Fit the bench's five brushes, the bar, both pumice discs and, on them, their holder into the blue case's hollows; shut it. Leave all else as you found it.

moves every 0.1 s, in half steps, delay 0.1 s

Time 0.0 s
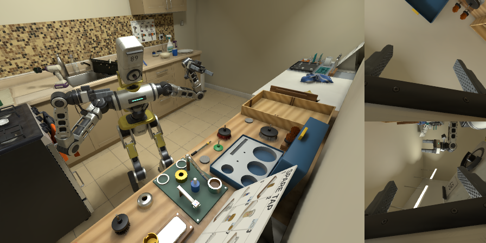C533 R409574448588507547452521585110e339639426 L534577509550507414576544548110e526641572

hold
R500496500 L500496500
R500482500e500482500 L500482500e500482500
R500466500e499466502 L500466500e498466499
R500456500e500456500 L500454500e500456500
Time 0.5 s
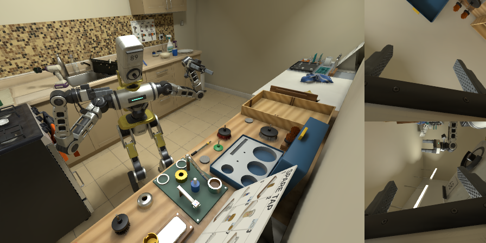C533 R409571448588507547452521585110e339637426 L534574509550507414576544548110e527639572

R500448500e501448496 L500448500e503446502
R500450500e501450496 L500450500e503448502
R500456500e501456498 L500456500e502456501
R500462500e500462500 L500462500e500462500
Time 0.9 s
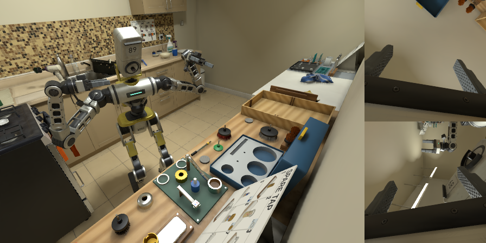C533 R409559448588507547452521585110e339624425 L534562509550507414576544548110e527626572

R500462500e500464500 L500464500e500464500
R500464500e500464500 L500464500e498464499
R500472500e498472506 L500472500e495474497
R500488500e498486506 L500486500e495490497
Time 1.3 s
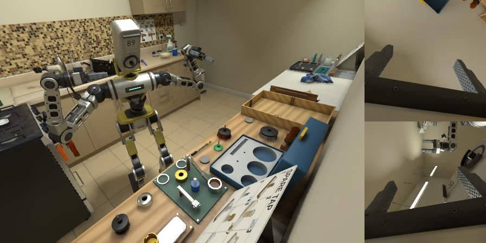C533 R409552448588507547452521585110e339617425 L534555509550507414576544548110e527618572

hold
hold
hold
hold
L504508501496500507496
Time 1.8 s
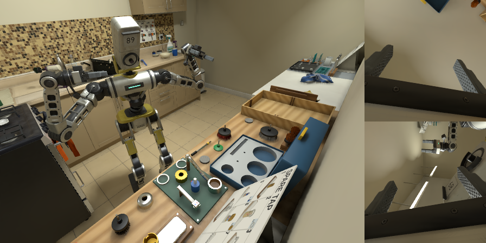C533 R409552448588507547452521585110e339617426 L534555509550507414576544548110e526618572

L509518501492498516488
L516530501485498526500
L522538500481496533488
L525546495477496542500
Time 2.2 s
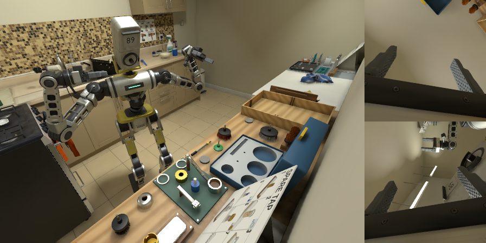C533 R409552448588507547452521585110e339617426 L537559509550507414568558544086e523626570

L526550486472496549487
L525550473471494551500
L523548465473492552488
L520544456475492553500
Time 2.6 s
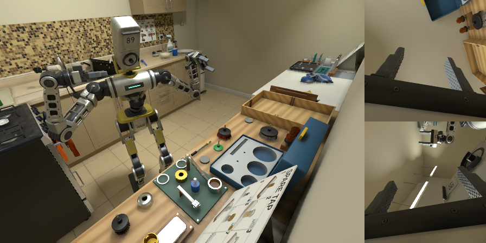C533 R409552448588507547452521585110e339617426 L542569506551507414544583533073e518635567

L517542449475490553488
L516540443475490553500
L515538438475488553489
L512538434477486552500
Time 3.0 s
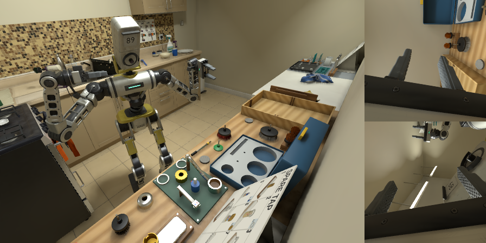C533 R409552448588507547452521585110e339616426 L546578494553512416505598517049e515640564

L509538432479484553500e518494469
L509536432481482554500e523490458
L509536429482482553500e525486452
L507536431484480554500e525486444
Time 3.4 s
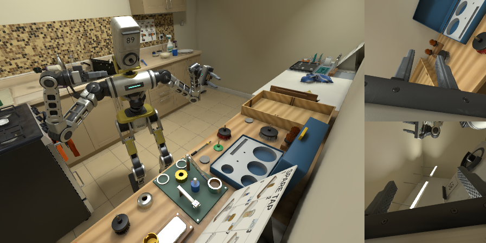C533 R409551448588507547452521585110e339616426 L548588477556522420459591497038e519638555

L505538434486476553497e522486433
L505538438489474553500e517488423
L504538440492474552500e509492417
L502540446496474553500e504490414
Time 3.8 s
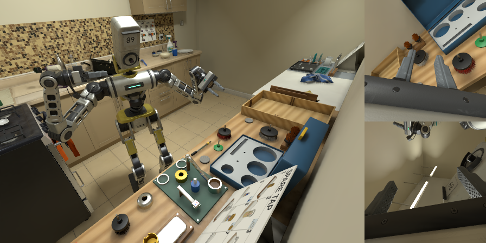C533 R409552448588507547452521585110e339616426 L550596463558538428429567478035e523636539

L502540453499472552500e496490416
L500540460502470552500
L500540464506470549500
L500542471510468550500
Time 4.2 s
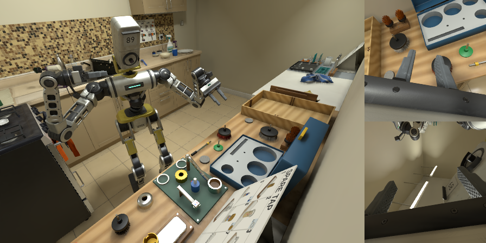C533 R409551448588507547452521585110e339616426 L550604454554558439416540463035e522634525

L498542477514468548500e505468453
L495540482515470546500e537442495
L499538490517470543500e552428520
L499534497515472539500e541434515
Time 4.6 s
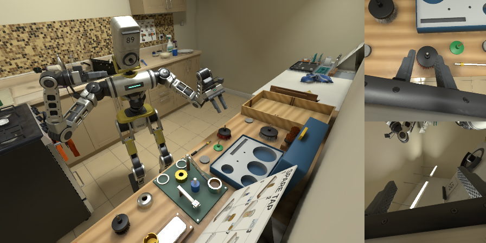C533 R409552448588507547452521585110e339617426 L549614448539583460419511443035e527622517

L498528499514476533500e524452507
L498518499511484524500e514466500
L498512499507490514500e508478498
L498506499503494507500e503490499
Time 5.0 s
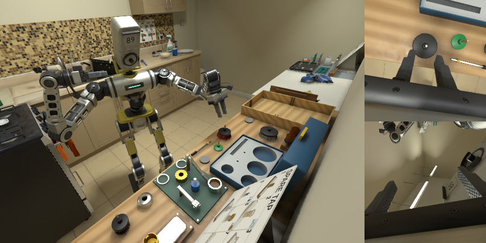C533 R409552448588507547452521585110e339617426 L549619448526593474427501431035e530615517

hold
hold
hold
L504520493e503500509
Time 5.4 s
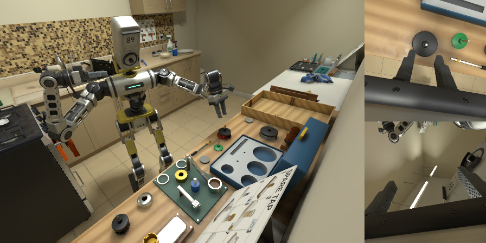C533 R409552448588507547452521585110e339616426 L549620448524594476429500429035e531614517

L509542487e507500519
L515560484e507500522
L517568482e503508517
L514558486e499512509
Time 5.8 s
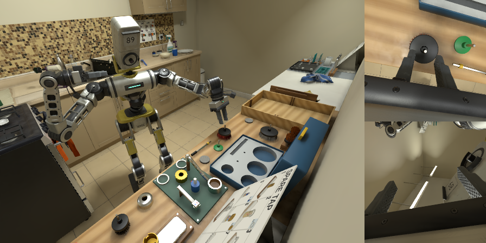C533 R409552448588507547452521585110e339617426 L552632444524594476429500429035e532614521

L509540489
L504518493
hold
L500500500
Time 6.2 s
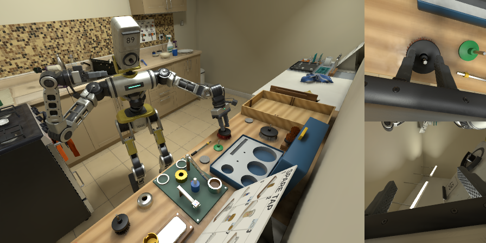C533 R409552448588507547452521585110e339616426 L553637443524594476429500430035e531616521

L500500500500500500465
hold
hold
hold
hold
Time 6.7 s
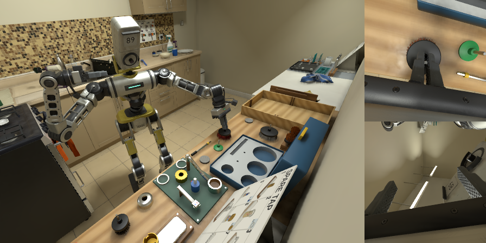C533 R409552448588507547452521585110e339616426 L553638443524594476429500429005e531616521

hold
L500482500
L497462501500502500500
L493438503500504500500
L491422503500506500500e510456488
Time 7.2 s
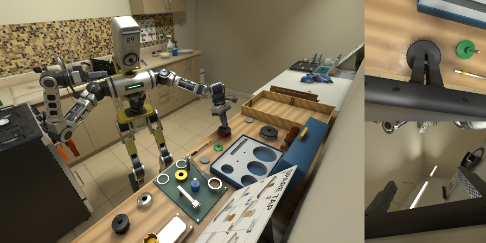C533 R409552448588507547452521585110e339616426 L553632443524594476428500430005e532614520

L488410504500506500500e515438495
L483408508500508500500e516428501
L473410511499508502500e514426507
L465416517499508502500e512428510
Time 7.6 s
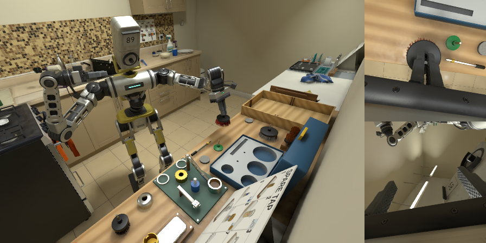C533 R409552448588507547452521585110e339616426 L549613444523594474425500434005e534602519

L447434525500508500500e512438522
L431456531500508500500e507452529
L426480535500508500500e507464533
R500500500 L429500532502508501500e507476533
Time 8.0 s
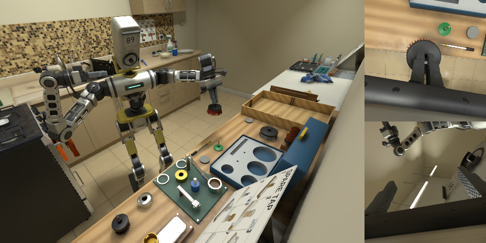C533 R409552448588507547452521585110e339617426 L535600451522594472421500439005e537587525

L446512524e504480527
L466516516501504503500e503488521
L484512506e501496510
hold
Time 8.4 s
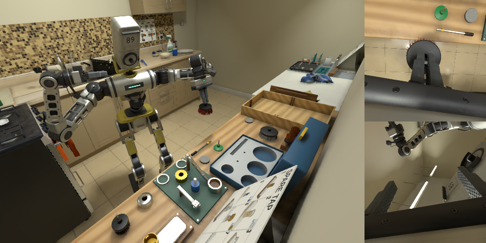C533 R409551448588507547452521585110e339616426 L527602455520594472419500442005e538584530

hold
L500498500
B500500501
B501500507
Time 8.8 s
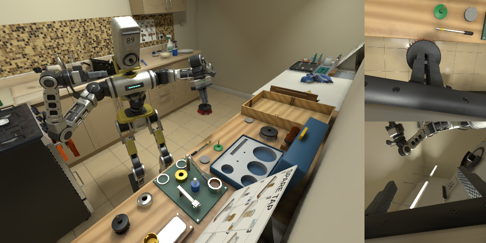C533 R409551448588507547452521585110e339616426 L527602455519594472419500442005e538584530

B501500519
B502500533
R502500501 L501500503 B503500545
B505500555
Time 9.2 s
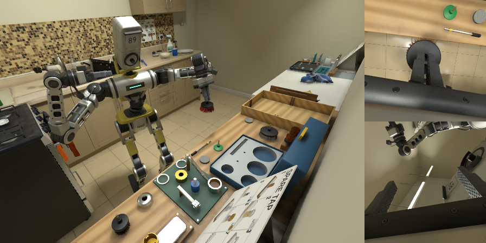C533 R417551448583507555445521581110e349616419 L533602465522594474424500435005e538584541

L502500501 B505500563
R502500501 L502500501500498500500 B505501570
B505501573
B506500574
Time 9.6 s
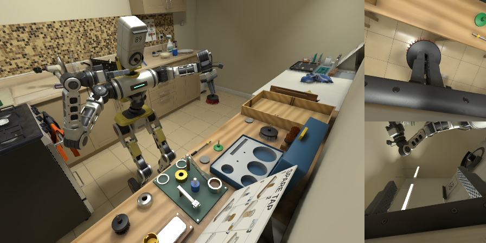C533 R432551449572507569431521569110e367616410 L543602487526594479438500422005e535584559

B506500572
B505500567
B504500560
B504500551
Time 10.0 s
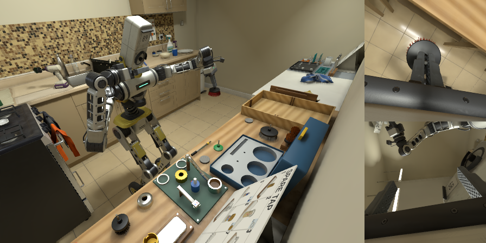C533 R451551454553507584417521551110e401616400 L550602517531594485458500409005e524584588

B503500540
B502500527
R498500499 L499500497 B501500514
L499500497501502498500 B504500500
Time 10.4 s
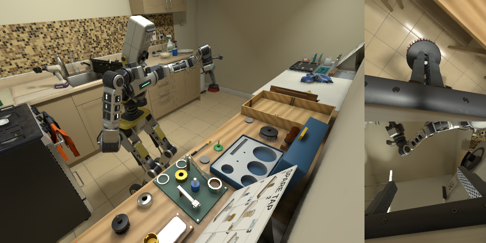C533 R458551457546507589413521544110e412616399 L551602529532594488466500406005e519584597

R499500497 L499500497 B513500488
B526500477
B539499467
R502502497 L503502495 B549498458
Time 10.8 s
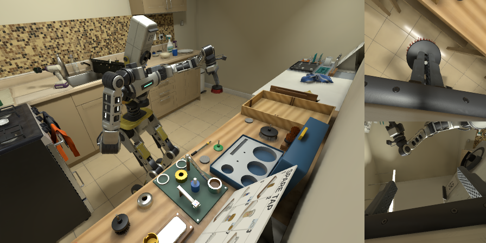C533 R461551451550507586415521548110e413616396 L558602518532594487461500408005e526584591

B556498451
B560497447
B562497446
B561497447
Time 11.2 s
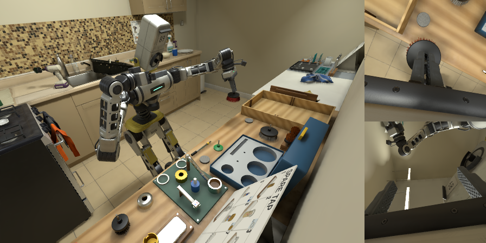C533 R471551431563507578423521560110e415616385 L577602483529594482447500415005e555584561

B557497450
B551498456
B542499464
B530499473
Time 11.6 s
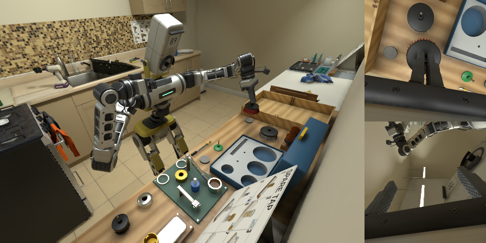C533 R478552409574507567433521572110e415616371 L591603443526594478435500424005e584584519

B517499484
R498498503 L498496506
hold
hold
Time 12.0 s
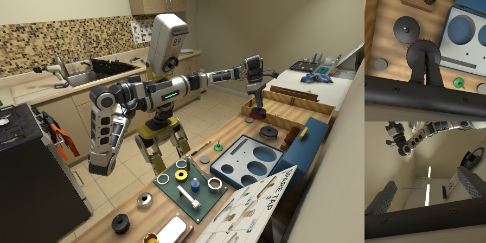C533 R479551405576507565435521573110e415616368 L592602436526594477433500426005e587584512

hold
hold
hold
R487506484492500502494 L492502483500504500500
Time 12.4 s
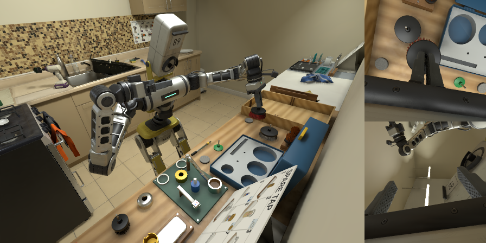C533 R479551405576507565435521573110e415616369 L592602437526594477433500426005e587584512

R473512465483502503480 L483506465500508500500
R456520442474502507500 L474512442500512500500
R445530428465500510485 L466514427500514500500
R441538418457500515500 L461516417500516500500
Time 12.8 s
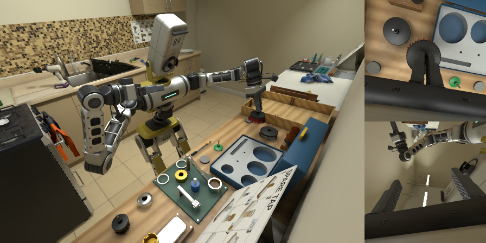C533 R471555396576519562435530570076e412614368 L588604427524594475428500431005e588584506

R442546414453500517485e445456504 L460518411500518500500
R445552413452500519500e421450515 L460520411498520499500
R445558413451498520484e422448520 L459520413498520499500
R449564414450496522500e432450522 L459522413500518500500
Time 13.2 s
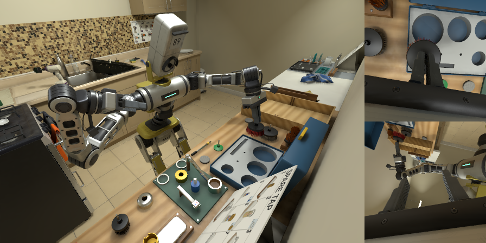C533 R457567375570552548429545554044e396603371 L578609405520594472418501443005e584585485

R455568413449494524492e437448526 L461526414500518500500
R456574414446494527500e440446530 L464532421498518499500
R458576419447492530500e450460529 L469534431497518501500
R461580424449492531500e470478521 L479532452499514502500
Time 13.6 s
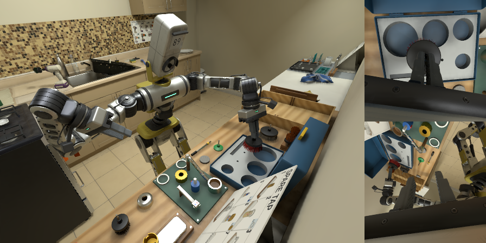C533 R449581358558576529419547535036e386595375 L571615390516594470412501453005e579586474

R468582426450490532500e476488515 L488528471500508500500
R473582432451488535500e478492515 L494516487498504499500
R476582439451488535500
R479582445452488536500
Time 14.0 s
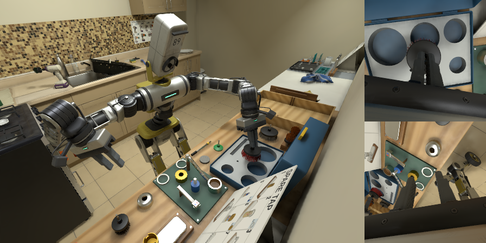C533 R441599343535594501407534512036e380591380 L568620384515594469409500459005e577588468

R481580452456486538500
R487570462462488535500
R492558473470490528500
R495542482480492520500
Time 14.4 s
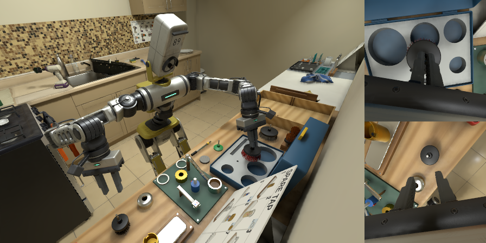C533 R437617332508596472400507495036e376591383 L568620384515594469409500459005e577588469

R498528489487494513500
R501514496493498507500
hold
R501500503500500500500
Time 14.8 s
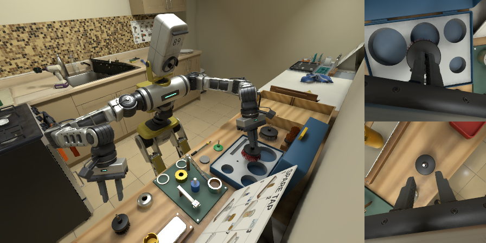C533 R437620331502594466400500493036e376591383 L568620384515594469409500458005e577588469

hold
R500500500 L501500498
L506506487
L513514473
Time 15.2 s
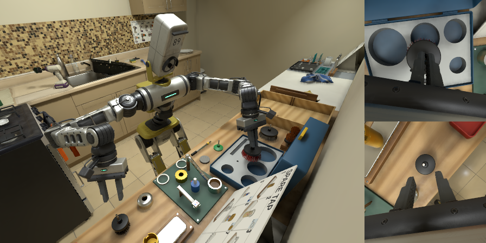C533 R437620331503594466400500492036e376591383 L569620383515594469409500458005e576589468

L520526458
L521532454
L513534470
L505534489
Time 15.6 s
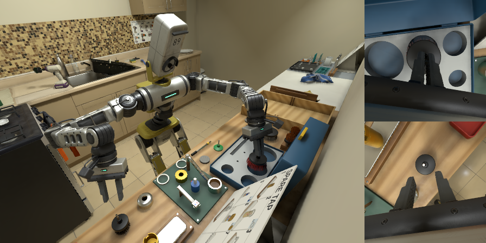C533 R437620331503594466400500492036e376591383 L573626375514594469409500458005e572591462

L501532498
L500530500
L500530500
L500530500e502508501
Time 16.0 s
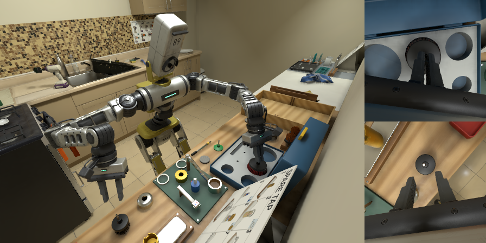C533 R437620331503594466400500492036e376591383 L573634375515594469409500459005e572595462

L500518500
hold
hold
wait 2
L500500500500500500520
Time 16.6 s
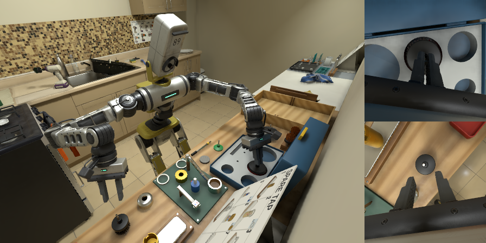C533 R437620331503594466400500492036e376591383 L573636375515594469409500458005e573595463

hold
hold
hold
L500490500
L500472500
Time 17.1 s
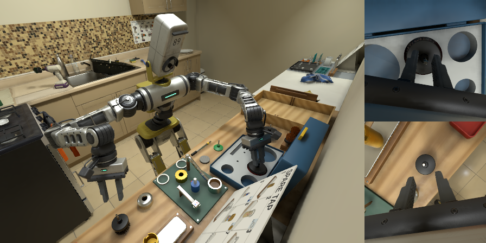C533 R437620331503594466400500492036e376591383 L573636375515594469409500458025e573595463

L504448508500496500500
L512430522500490500500
L525434545500486500500
L539452569500482500500
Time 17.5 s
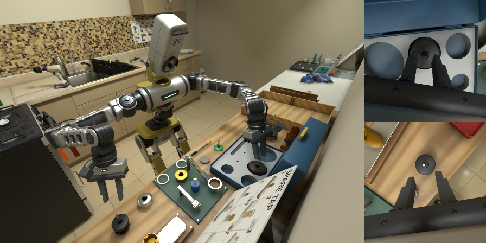C533 R437620331503594466400500492036e376591383 L574626377516594469411500455025e573590464

L546472586502478501500e540488570
L548484591502478501500
L549494592500480500506
L549500592500482500500
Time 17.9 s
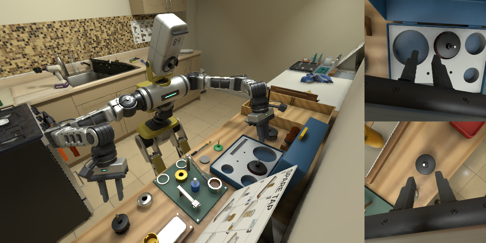C533 R437620331503594466400500492036e376591383 L585618396521594472419500441025e583588482

L549502592502482501500
L549500592502482501500
L550500591502482501500
L549502592502482501500e505498583
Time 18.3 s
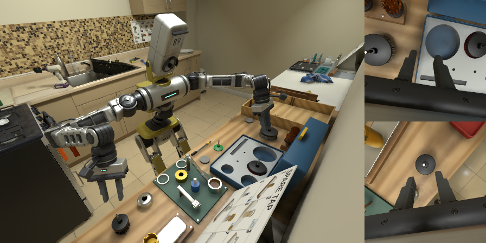C533 R437620331503594466400500492036e376591383 L594618414524594475427500432031e587590496

L549504590500482500503e503498583
L546506586500482500500e497502577
L537510570502484501503
L526512548502488501500
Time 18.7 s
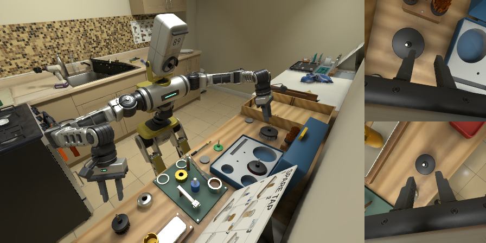C533 R437620331503594466400500492036e376591383 L606619436527594479438500421036e587590517

L516510527500494500500
L507504512
hold
hold
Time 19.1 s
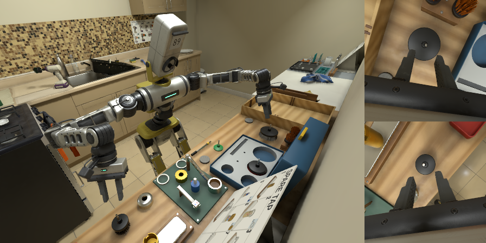C533 R437620331503594466400500492036e376591383 L609620441528594480442500419036e587591521

L506520494
L511542491
L516560487
L520568484
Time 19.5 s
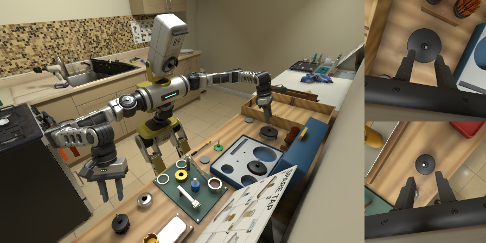C533 R437620331503594466400500492036e376591383 L610626440528594480442500419036e587593520

L516558487
L511538491
L505518496
hold
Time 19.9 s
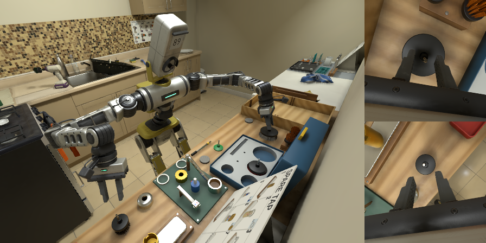C533 R437620331503594466400500492036e376591383 L614637437527594480442500419036e587596519

hold
L500500500500500500464
hold
L500500500
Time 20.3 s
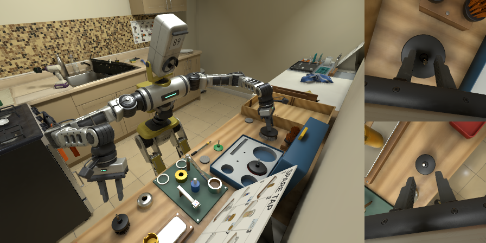C533 R437620331503594466400500492036e376591383 L614638437528594480442500419006e587596519

hold
hold
hold
L498482499
L497462498500502500500
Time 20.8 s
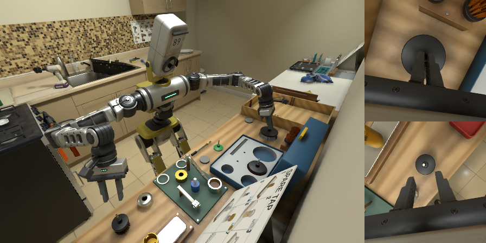C533 R437620331503594466400500492036e376591383 L614636437527594480442500419005e587596519

L489438488500508500500
L481424478500512500500e505470474
L468424465500516500500
L457432452500518500500
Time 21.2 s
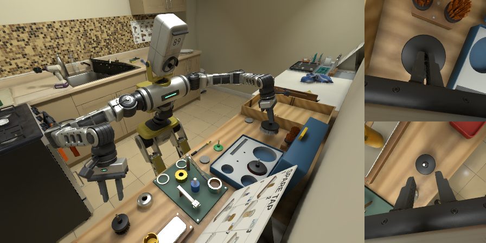C533 R437620331503594466400500492036e376591383 L609621433526594477435500424005e588591514

L444452439500520500500
L437470432500518500500
L435488428500516500500
L435500428500516500500
